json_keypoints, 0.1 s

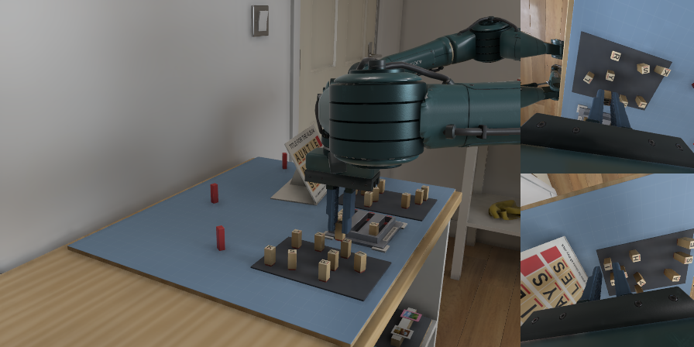R 537 -211 871, 0 0 -100, -100 -1 0, 21. L 435 151 884, 0 0 -100, 100 6 0, 13. Base. Camera 152 860 1222, 50 -81 -31, -85 -52 -1
{"right": {"points": [537.1, -211.9, 991.0, 557.7, -211.2, 871.0, 516.9, -211.6, 871.0]}, "left": {"points": [434.4, 150.9, 1003.9, 450.9, 151.9, 883.9, 418.2, 149.8, 883.9]}, "base": [0.0, 0.0, 0.000]}

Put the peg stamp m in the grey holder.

{"right": {"points": [537.3, -211.9, 990.9, 557.8, -211.2, 870.9, 517.0, -211.6, 870.9]}, "left": {"points": [433.2, 141.1, 1004.9, 443.2, 139.2, 884.9, 423.5, 142.8, 884.9]}, "base": [0.0, -0.1, 0.000]}
